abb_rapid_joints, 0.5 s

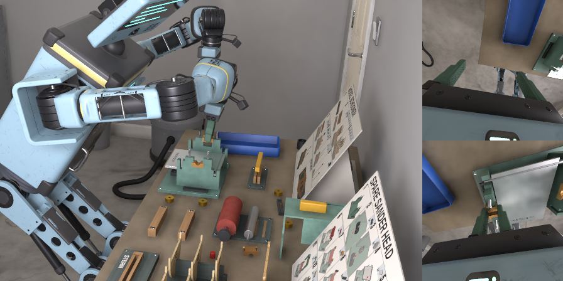R joints 134 9 -93 94 110 -89 83, 435 24 107, -15 -1 -99, 1 -100 0, 21. L joints 140 63 -77 125 -66 108 -113, 386 281 211, 0 0 -100, 0 -100 0, 110. Torso joints 320. Base. Camera 713 -1554 752, -16 91 -38, 98 19 4
T_ROB_R: MoveAbsJ [134.4,9.4,-93.2,93.9,110.1,-89.3,82.9], vmax, fine, tool0;
T_ROB_R: g_MoveTo 20.5;
T_ROB_L: MoveAbsJ [140.2,62.9,-77.0,124.8,-66.4,108.0,-113.3], vmax, fine, tool0;
T_ROB_L: g_MoveTo 110.0;
Set_torso [320.0];
Set_base [0.0,0.0,0.0];

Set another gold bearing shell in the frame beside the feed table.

T_ROB_R: MoveAbsJ [133.1,9.5,-94.0,94.3,108.8,-88.3,83.0], vmax, fine, tool0;
T_ROB_R: g_MoveTo 12.8;
